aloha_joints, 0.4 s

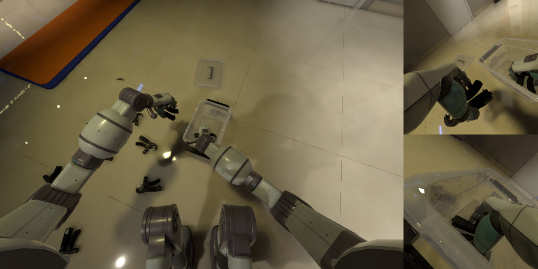R joints 53 17 -50 90 -19 -62 66, 649 -9 30, 0 0 -100, 99 -12 0, 53, tips 22 19 153, 30 92 154, 6 92 155. L joints 56 36 -25 105 41 -59 -8, 739 197 227, -1 0 -100, -81 59 0, 53, tips 21 -18 153, 30 -95 154, 6 -90 154. Torso joints 15. Base. Head 0 69. Camera 322 0 917, 36 0 -93, 0 -100 0
[0.985, 0.627, -0.439, 1.835, 0.722, -1.037, -0.137, 0.45, 0.021, -0.018, 0.153, 0.030, -0.095, 0.154, 0.006, -0.090, 0.154, 0.923, 0.304, -0.871, 1.576, -0.325, -1.078, 1.151, 0.44, 0.022, 0.019, 0.153, 0.030, 0.092, 0.154, 0.006, 0.092, 0.155, 0.015, 0.000, 0.000, 0.000, 0.001, 1.199]

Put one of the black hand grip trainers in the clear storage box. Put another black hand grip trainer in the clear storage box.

[0.985, 0.627, -0.439, 1.836, 0.721, -1.037, -0.136, 0.32, 0.022, -0.045, 0.149, 0.030, -0.078, 0.152, 0.006, -0.079, 0.152, 0.923, 0.305, -0.870, 1.580, -0.325, -1.078, 1.151, 0.34, 0.021, 0.018, 0.153, 0.030, 0.092, 0.154, 0.006, 0.092, 0.155, 0.015, 0.000, 0.000, 0.000, 0.004, 1.198]
